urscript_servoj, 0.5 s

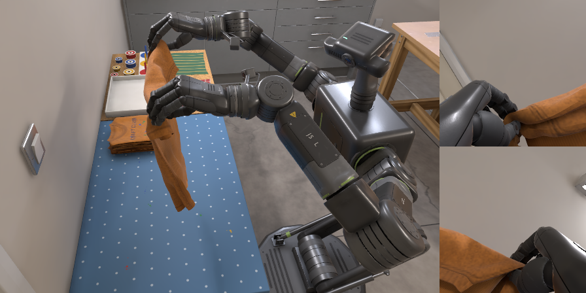R joints 124 36 -76 101 40 -72 64, 590 -111 1321, 78 6 -62, 62 5 79, 0, tips 11 47 122, 17 55 125, 3 56 126, -12 49 122, -27 51 110. L joints 132 47 -86 103 47 -62 64, 590 177 1321, 78 -7 -62, -62 5 -79, 0, tips 15 -45 122, 21 -59 126, 4 -58 124, -12 -52 122, -28 -55 109. Torso joints 220. Base. Camera 565 726 1714, -13 -74 -66, -99 16 2
servoj([2.1724, 0.6352, -1.3199, 1.7647, 0.7029, -1.2565, 1.1213]) # right
rq_move(255) # right
set_thumb([0.011, 0.047, 0.122]) # right
set_index([0.017, 0.055, 0.125]) # right
set_middle([0.003, 0.056, 0.126]) # right
set_ring([-0.012, 0.049, 0.122]) # right
set_little([-0.027, 0.051, 0.110]) # right
servoj([2.3063, 0.8180, -1.4980, 1.7965, 0.8143, -1.0808, 1.1141]) # left
rq_move(255) # left
set_thumb([0.015, -0.045, 0.122]) # left
set_index([0.021, -0.059, 0.126]) # left
set_middle([0.004, -0.058, 0.124]) # left
set_ring([-0.012, -0.052, 0.122]) # left
set_little([-0.028, -0.055, 0.109]) # left
set_torso([0.220])
set_base([0.000, 0.000, 0.0000])

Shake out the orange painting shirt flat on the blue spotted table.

servoj([2.0986, 0.7309, -1.3474, 2.0454, 0.6056, -1.3568, 1.2785]) # right
set_thumb([0.019, 0.072, 0.109]) # right
set_index([0.020, 0.036, 0.117]) # right
set_middle([0.004, 0.045, 0.121]) # right
servoj([2.2342, 0.9408, -1.5093, 2.0787, 0.6846, -1.1611, 1.2722]) # left
set_thumb([0.020, -0.070, 0.108]) # left
set_index([0.020, -0.039, 0.118]) # left
set_middle([0.004, -0.051, 0.121]) # left
set_ring([-0.012, -0.053, 0.122]) # left
set_little([-0.027, -0.056, 0.109]) # left
set_torso([0.221])
set_base([0.000, 0.000, 0.0002])
